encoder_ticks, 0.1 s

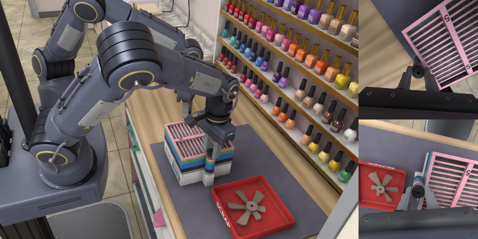R joints 18 30 23 100 -37 59 -173, 464 -245 152, -1 0 -100, -28 96 1, 27. L joints -62 60 -49 85 26 60 155, 466 -40 150, 0 0 -100, -61 -79 0, 26. Torso joints 529. Base. Camera 141 -803 755, 29 74 -61, 94 -34 3
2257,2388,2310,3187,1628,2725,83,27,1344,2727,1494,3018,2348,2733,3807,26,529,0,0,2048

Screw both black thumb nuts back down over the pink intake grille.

2256,2391,2307,3188,1627,2720,85,0,1347,2731,1497,3018,2350,2728,3805,0,529,0,0,2048
